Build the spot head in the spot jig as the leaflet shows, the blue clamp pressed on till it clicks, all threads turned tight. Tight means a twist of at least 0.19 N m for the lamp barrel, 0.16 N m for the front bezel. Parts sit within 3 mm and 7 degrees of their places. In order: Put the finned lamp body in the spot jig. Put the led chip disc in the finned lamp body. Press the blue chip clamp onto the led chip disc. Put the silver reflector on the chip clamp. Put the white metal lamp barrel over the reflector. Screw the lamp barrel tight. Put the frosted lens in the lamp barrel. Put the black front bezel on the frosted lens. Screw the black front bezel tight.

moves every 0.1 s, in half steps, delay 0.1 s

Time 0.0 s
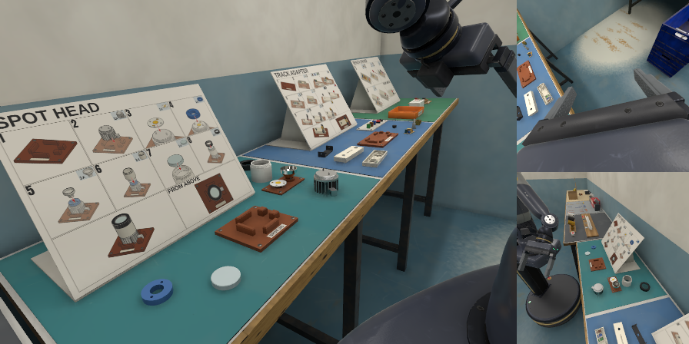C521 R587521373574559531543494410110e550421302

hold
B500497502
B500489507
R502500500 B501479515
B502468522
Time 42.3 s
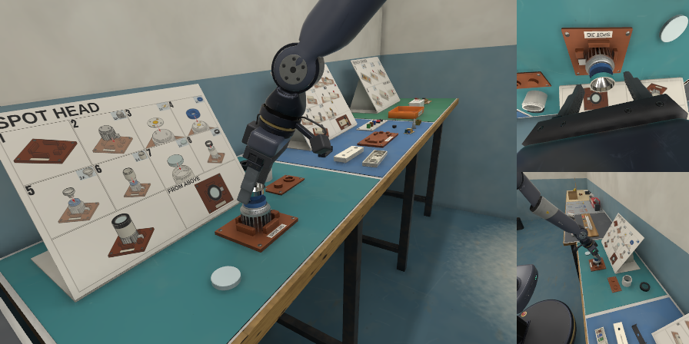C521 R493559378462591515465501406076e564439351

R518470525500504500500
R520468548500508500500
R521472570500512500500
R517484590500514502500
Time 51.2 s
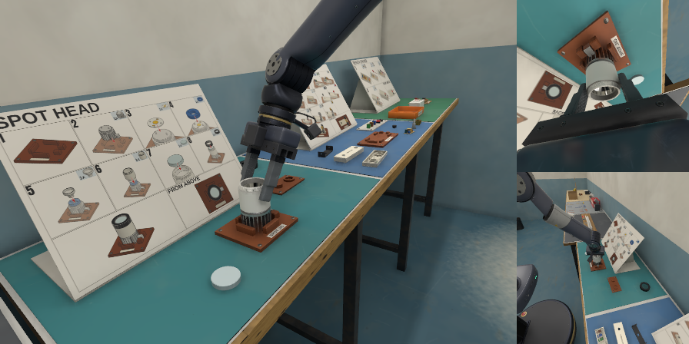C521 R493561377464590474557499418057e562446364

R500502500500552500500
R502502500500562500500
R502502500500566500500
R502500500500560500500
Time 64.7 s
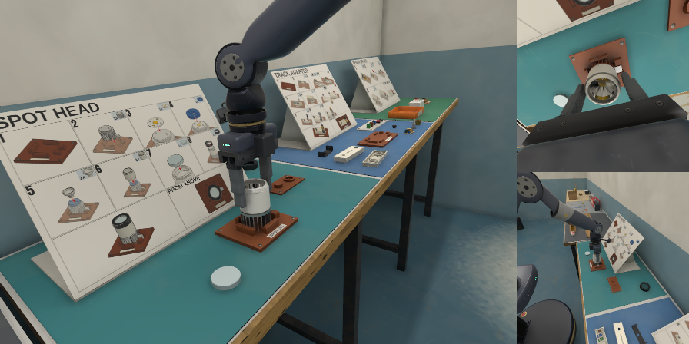C521 R494563378501600499561500579068e554450355

R502498500500500500500
hold
R502498500500504500460
R504498500500510500460
R504498500500526500460
R502498500500550500460
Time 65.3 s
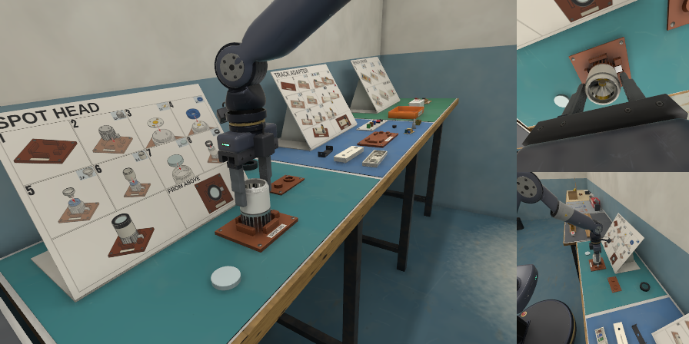C521 R494563378501600499564500577058e554450355

R502498500500576500490
R502500500500594500490
R502500500500604500490
R502500500500606500500
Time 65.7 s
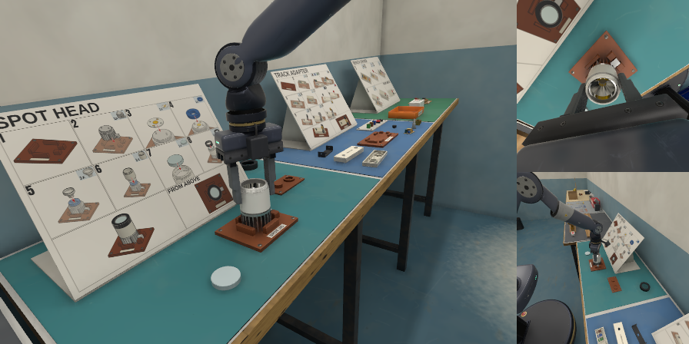C521 R494563378501600500597499525057e554450355

R504500500500606500500
R504500500500606500500
R504500500500606500500
R504500500500606500500
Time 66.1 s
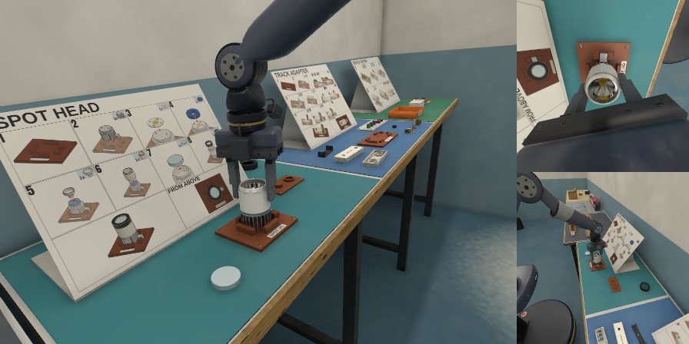C521 R494563378500600500585499448057e554449355

R504500500500606500500
R504500498500608500500
R504500498500608500500
R504500498498606500500
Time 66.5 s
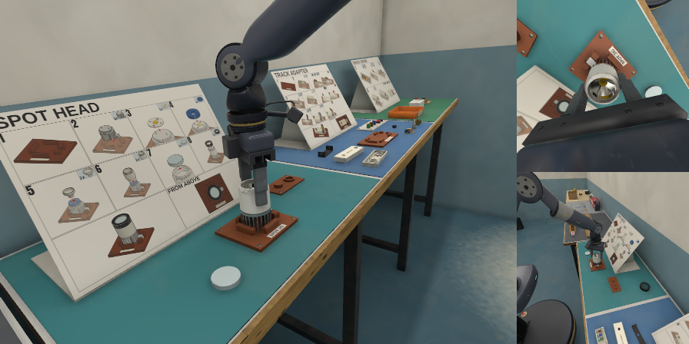C521 R494563378500600500521500402057e554449355

R504500500498606500500
R502500500498606498500
R502500500500608500500
R502500500500608500500
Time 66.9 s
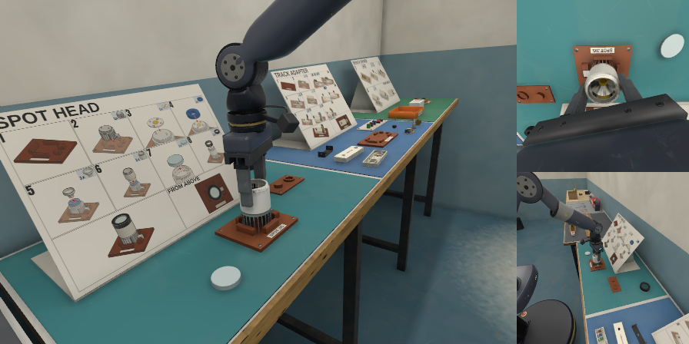C521 R494563378501600500445500417057e554449355

R502500500500608500500
R502500500500608500500
R502500500500608500500
R502500500500606500500
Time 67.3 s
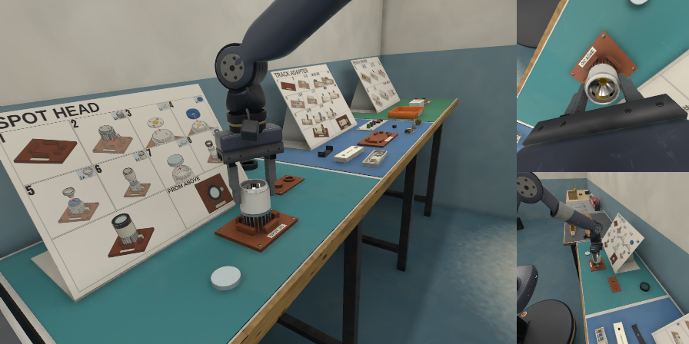C521 R494563378501600500404501473057e554450355

R502500498500608500500
R502500498500608500500
R502500500500606500500
R502500500500606502500
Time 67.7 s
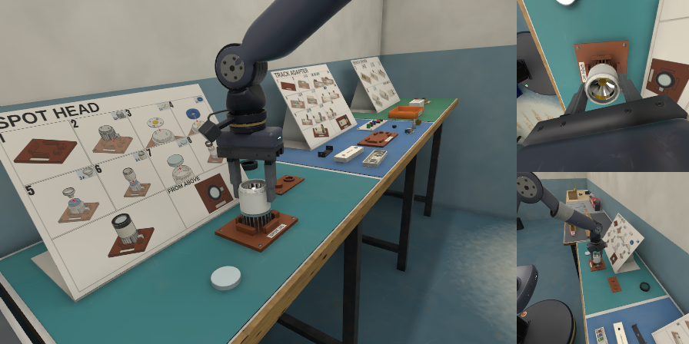C521 R494563378501600500414501551057e554450355

R502500500500608502500
R502500500500606500500
R502500500500596500500
R502500500500574500500
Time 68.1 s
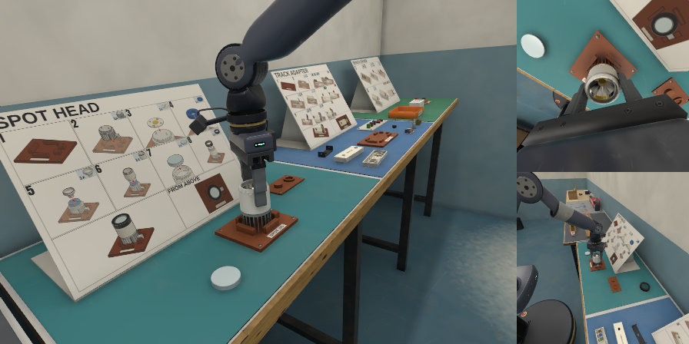C521 R494563378501600500485500599057e554450355

R502500500500548500500
R502500500500522502500
hold
hold
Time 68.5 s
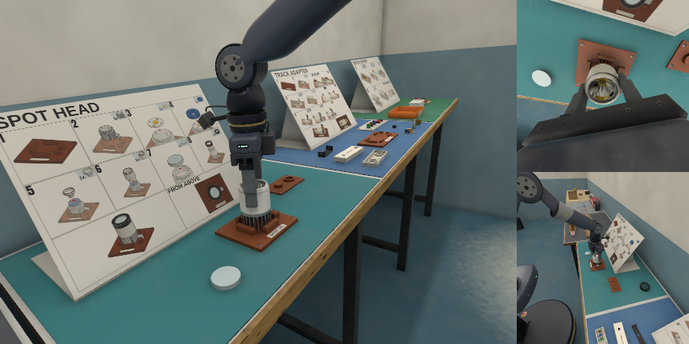C521 R494563378501600500515500599057e554450355

R502500500500494500511
R502500500500484500500
R500498500500460500500
R500498500500434502500
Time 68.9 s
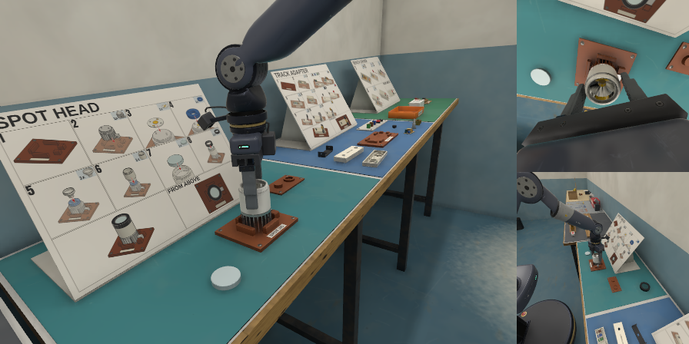C521 R494563378501600500506500600068e554450355

R502498500500412502500
R504498500500400500500
R502498500500396500500
R502498500500394500500
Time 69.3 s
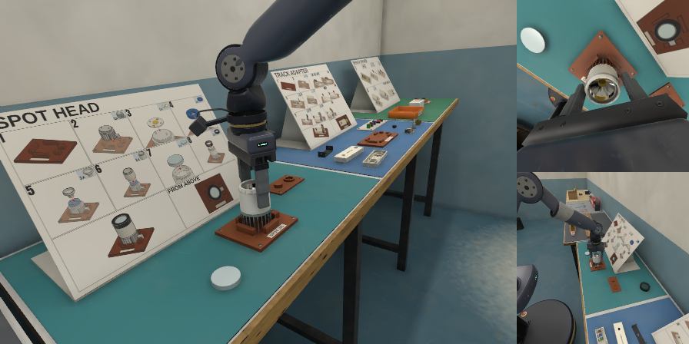C521 R494563378501600500451501587068e554450355

R502498500500392500500
R502498500500394500500
R502498500500394502500
R502498500500394502500
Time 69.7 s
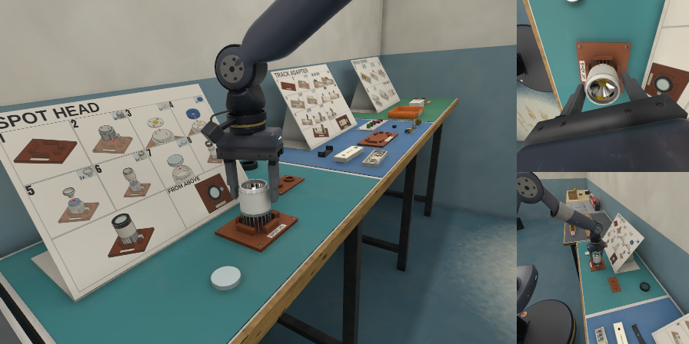C521 R494563378501600500403501525068e554450355

R502498500500392500500
R502498500500392500500
R502498500500394500500
R504498500500394500500
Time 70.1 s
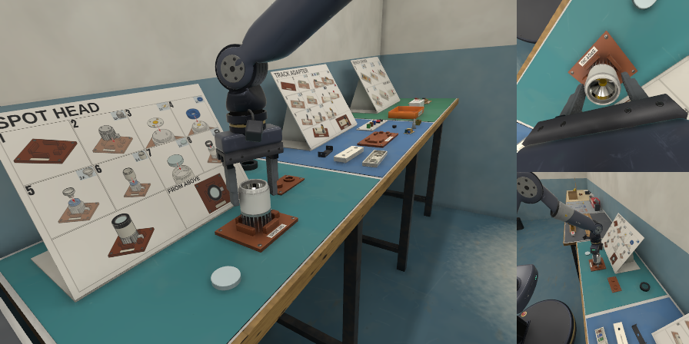C521 R494563378500600499420500439068e554450355

R502498500500394500500
R502498500500394500500
R502498500500392500500
R504498500500392500500
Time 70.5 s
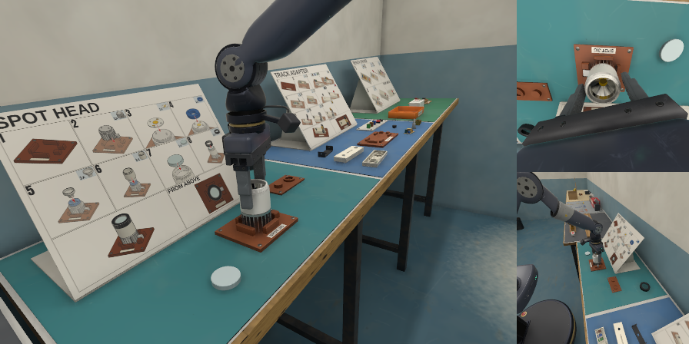C521 R494563378501600499478500402068e554450355

R502498500500394502500
R502498500500394502500
R502498500502394500500
R502498500502394500500
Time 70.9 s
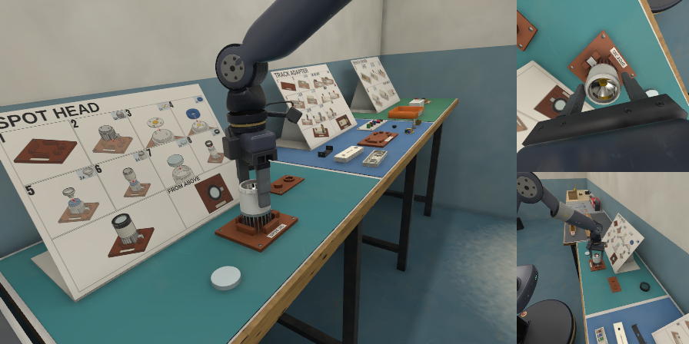C521 R494563378501600499564499423068e554450355

R502498500500394500500
R504498500500394500500
R504498500500394500500
R502498500500394500500
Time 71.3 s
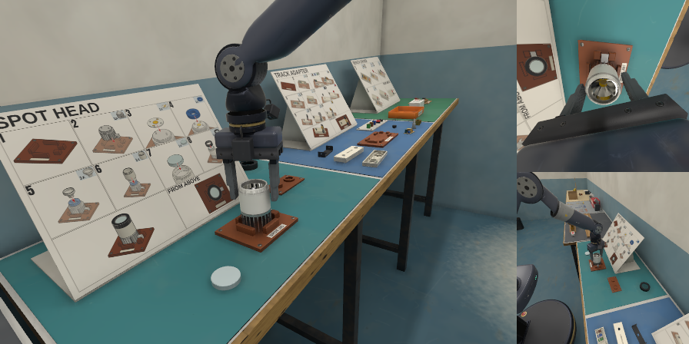C521 R494563378501600500598499483068e554450355

R502498500500396502500
R502498500500396502500
R502498500500414500500
R502498500500438500500
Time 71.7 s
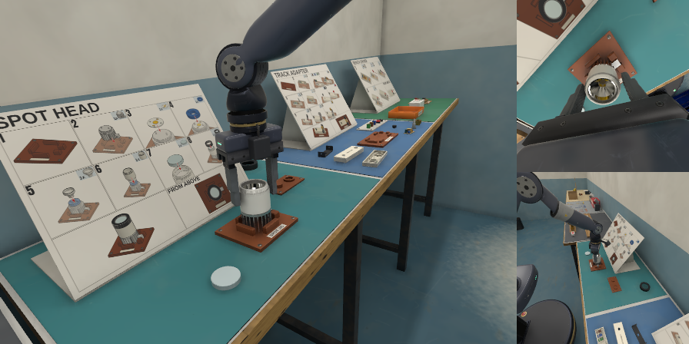C521 R494563378500600499581500558068e554449355

R502498500500466500500
hold
hold
R502498498500506500460
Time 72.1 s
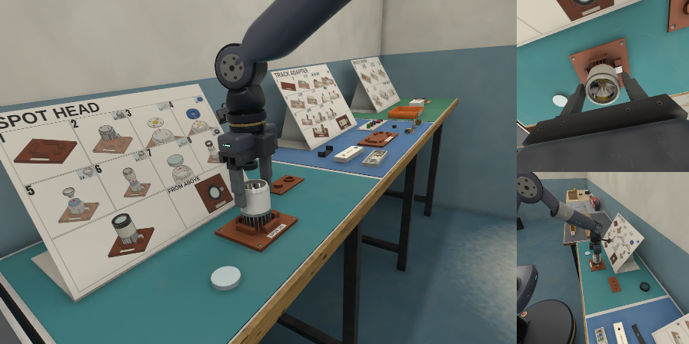C521 R494563378501600499561500579068e554450355

R502498498500516500460
R502498500500540500460
R504498500500564502460
R504500500500588500490
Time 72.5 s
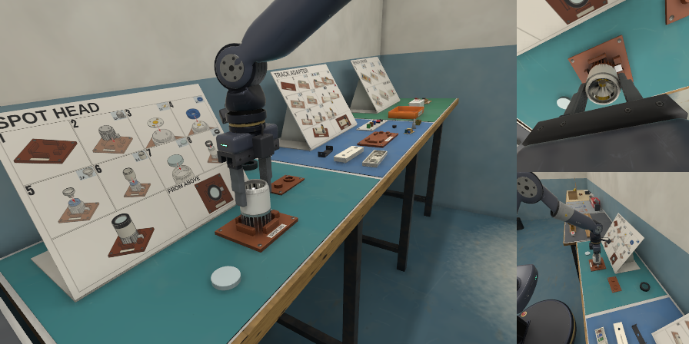C521 R494563377501600499577500564057e554449355

R502500500500602500490
R502500500500608500490
R502500500500610500500
R502500500500610500500
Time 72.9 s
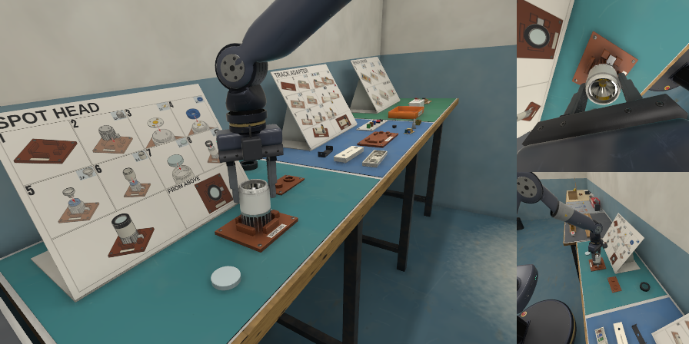C521 R494563377501600499600499504057e554450355

R502500500500610500500
R502500500500610500500
R502500500500610500500
R502500500500610500500
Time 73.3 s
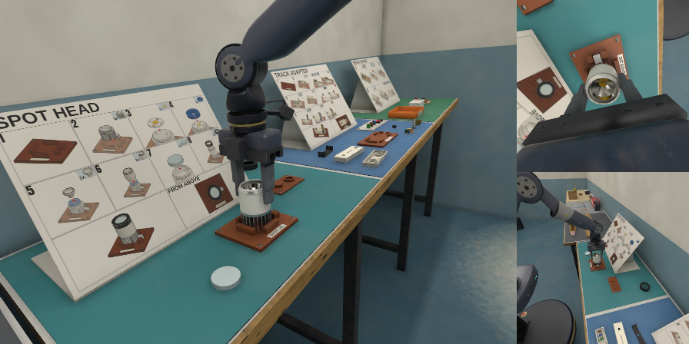C521 R494563377501600499570499429057e554450355

R502500500500610500500
R502500500500608500500
R502500500500610500500
R502500500500610500500
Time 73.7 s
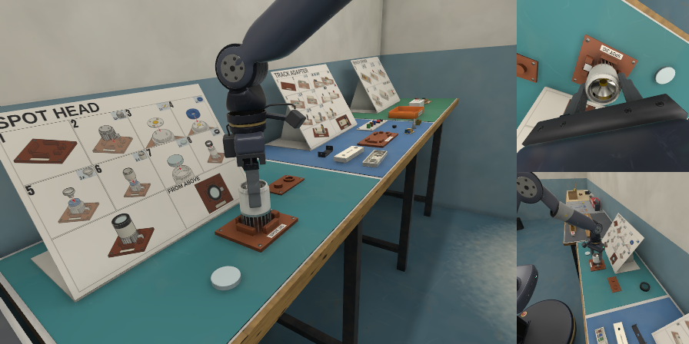C521 R494563377501600500495500400057e554450355

R502500500500610500500
R502500500500610500500
R502500500498612500500
R502500500498610500500
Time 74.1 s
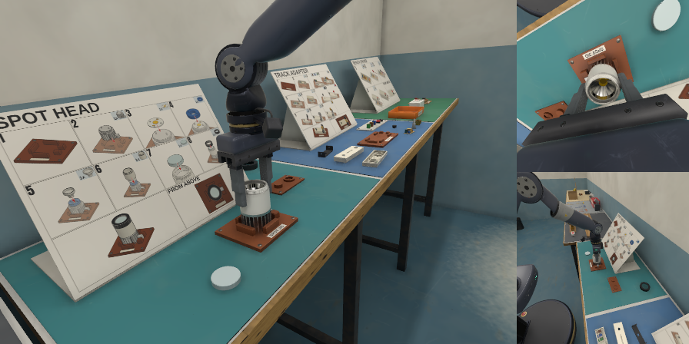C521 R494563377501600500417501445057e554450355

R502500500500610500500
R502500500500610500500
R504500500500606500500
R504500500500594500500
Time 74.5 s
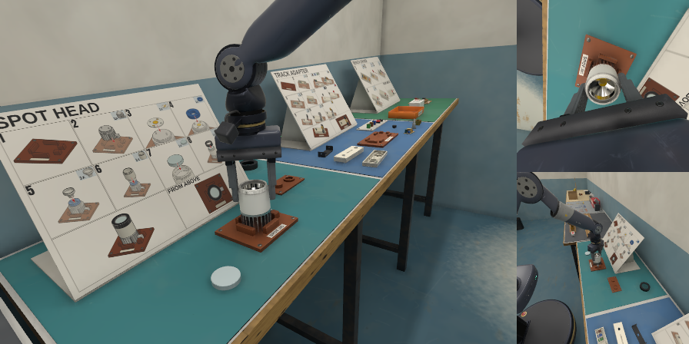C521 R494563378501600500403501524057e554450355

R504500500500576500500
R504500500500562500500
R504500500500550500500
R504500500500540500500
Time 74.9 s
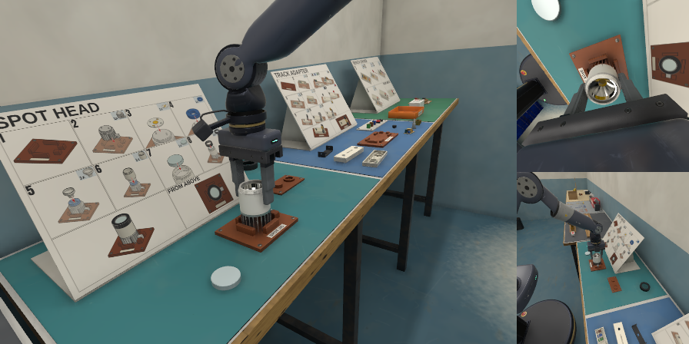C521 R494563378501600500426501567057e554450355

R504500500500534500500
R504500500500530500500
R504500500500528500500
R504500500500530500500
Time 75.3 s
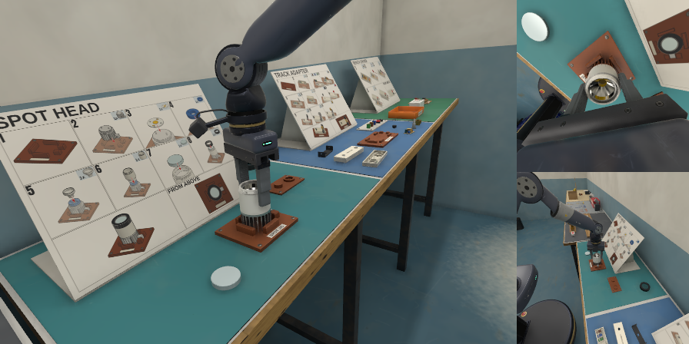C521 R494563378501600500447501585057e554450355

R504500500500530500500
R504500500500522500500
R504500500500514500500
R504500500500512500500
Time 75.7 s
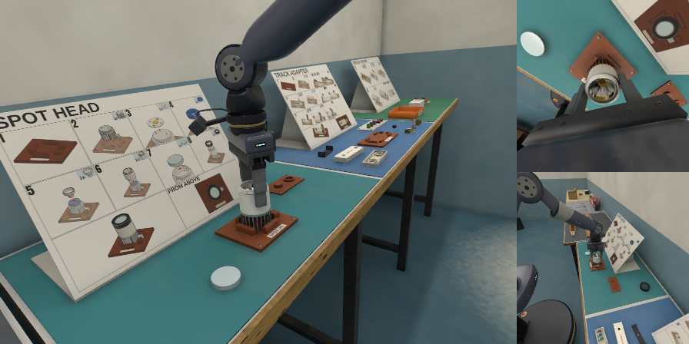C521 R494563378501600500464500593057e554450355

R504500500500512500500
R504500498500510500500
R502498500500496500500
hold
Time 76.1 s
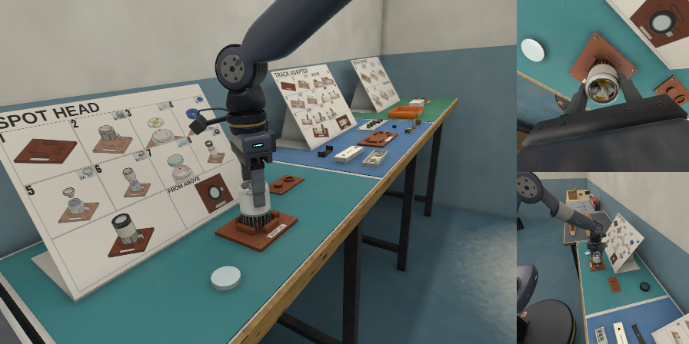C521 R494563378501600500472500596057e554450355

hold
hold
hold
R502498500500500502511
hold
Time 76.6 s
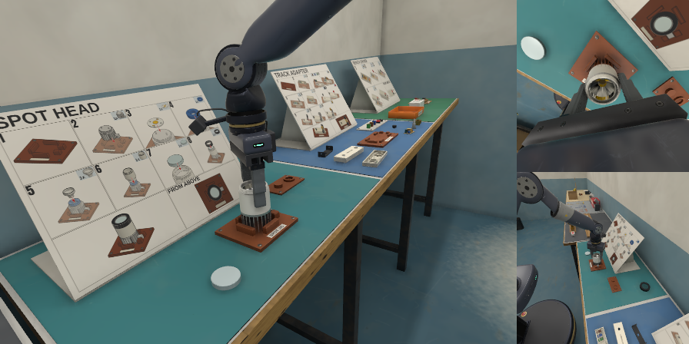C521 R494563378501600500469501595058e554450355

hold
hold
R502494500
R502486500
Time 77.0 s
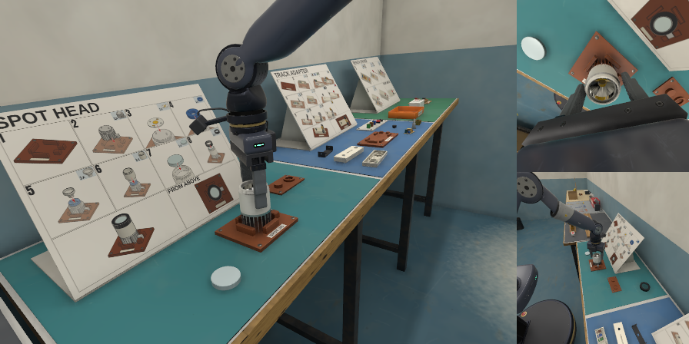C521 R494563378500600500469500595068e554449355

R502476498502496500500
R500466496502490502500
R499464490504478506500
R495468482507464511500
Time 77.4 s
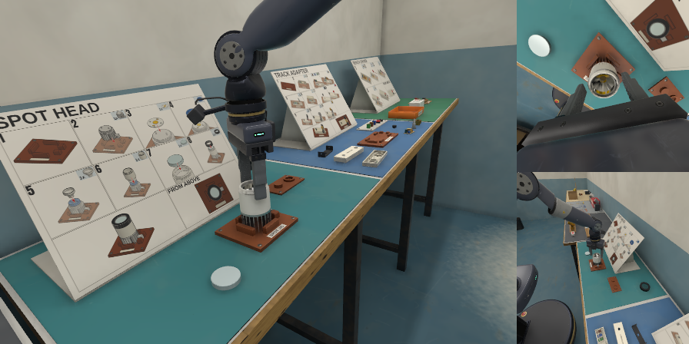C521 R493557377499600501463499593068e556447354

R494478471511452513500
R491492465515442513500
R489504463519436515500
R489508461521434516500
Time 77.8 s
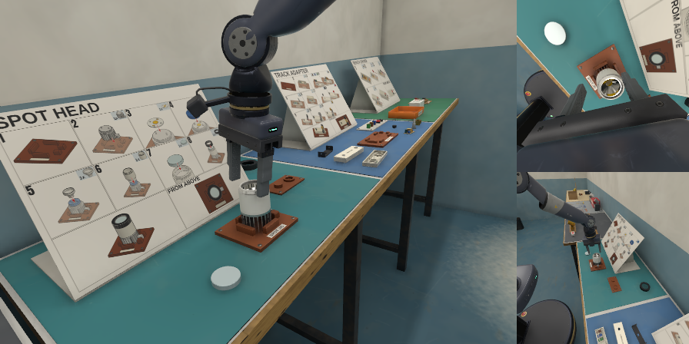C521 R491554371488599507431486571068e560442349

R489510461523434512500
R489512463525436510500
R489514463527436510500
R491514461527438508500
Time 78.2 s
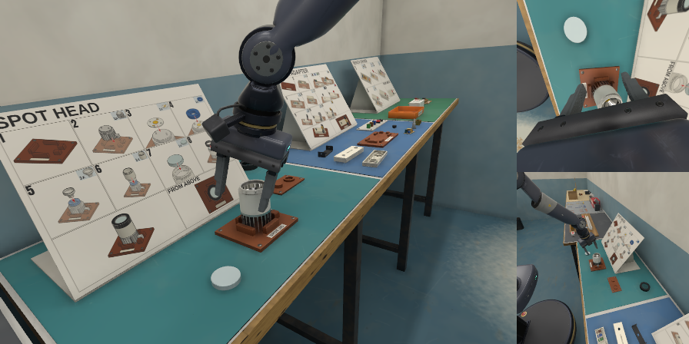C521 R488557362473595515408470526068e561440343

R491516459528436502500
R493518461528438498500
R493520461527436494500
R493520459525436490500
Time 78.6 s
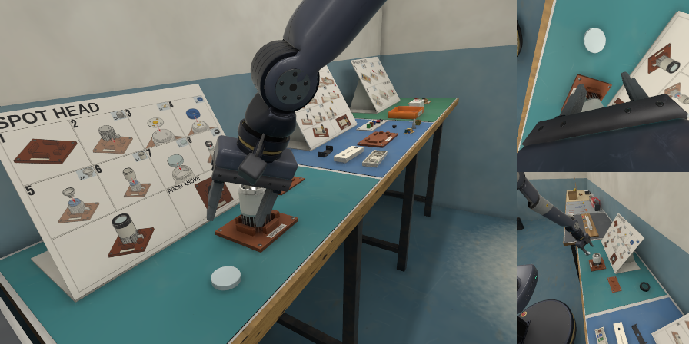C521 R486562353463591519410470468068e558441337

R495522460527436486500
R495524461527436486500
R495524465523442488500
R496522470521448490500
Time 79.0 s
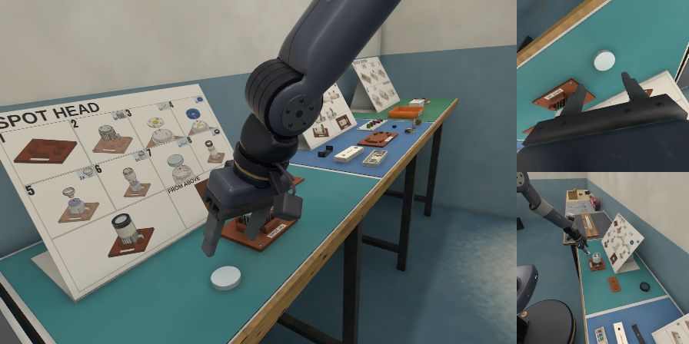C521 R484567345463591519430487429068e555444333

R498516476517458491500
R499510484510472495500
R501504492506484498500
hold
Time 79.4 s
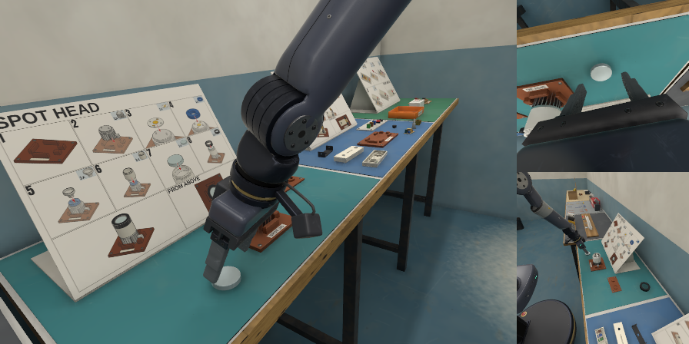C521 R483570340463591519452499412068e552446330

R502500500
hold
R502498500
R500502502500500498490
R498510506
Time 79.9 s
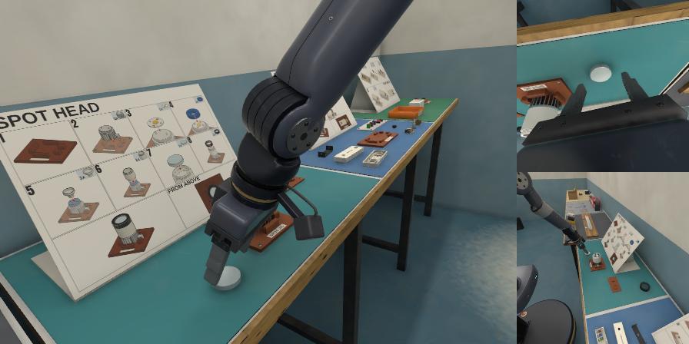C521 R483570340463591519453500411066e552447330

R493520508
R491526509500502500500
R491524509
R494518506
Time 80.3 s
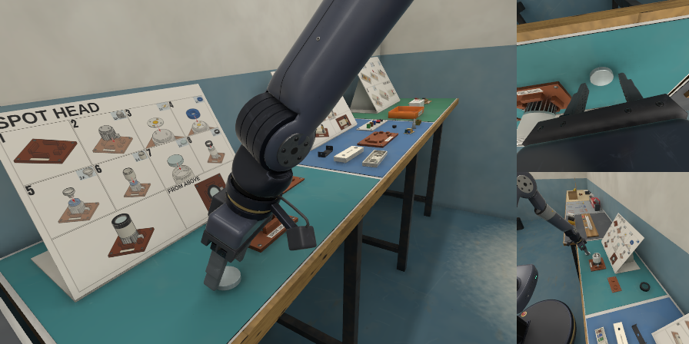C521 R481576342464591520453500412058e548451331

R498508502500500500500
R502502502
hold
hold
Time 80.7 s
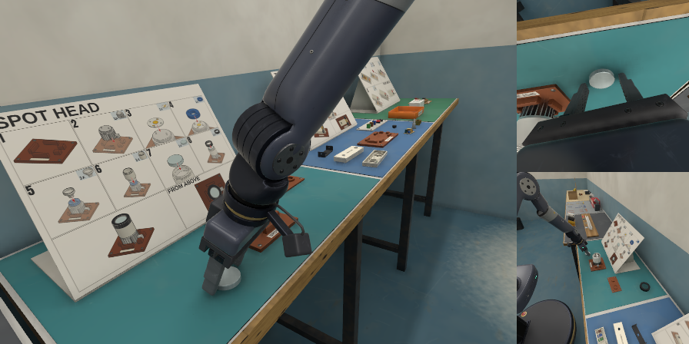C521 R481577343464591520453500412058e547452331

hold
R502498500500500500460
R502498500500500500460
R502498500500500500460
R502498500500500500460
R502498500500500500490
